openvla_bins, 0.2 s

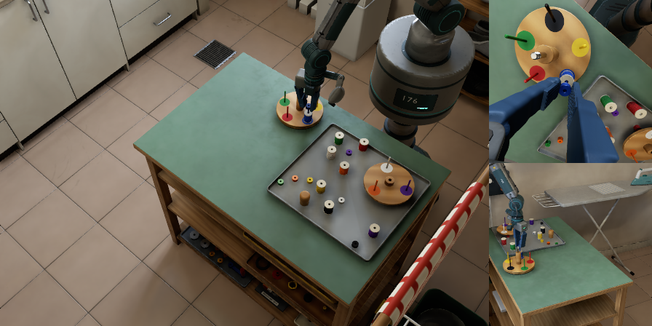R 236 -201 1860, 4 58 81, 92 30 -26, 18. Base. Camera 2331, -4 -58 -81

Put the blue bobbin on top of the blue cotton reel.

128 130 130 128 128 128 36 128 128 128
